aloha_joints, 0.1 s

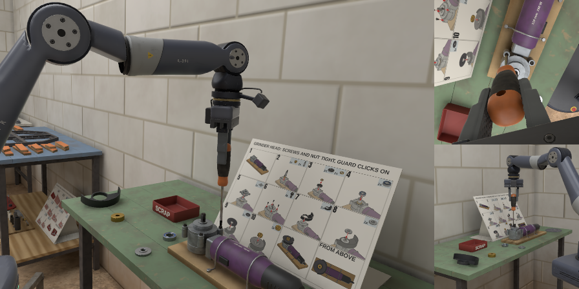R joints -9 41 45 0 93 -140, 610 86 251, 1 0 -100, -51 -86 0, 31. Torso joints 453. Camera 348 -617 411, 32 93 -17, 95 -32 6
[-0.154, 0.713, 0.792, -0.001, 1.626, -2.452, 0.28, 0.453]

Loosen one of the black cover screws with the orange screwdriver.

[-0.157, 0.718, 0.775, -0.004, 1.642, -2.139, 0.00, 0.453]
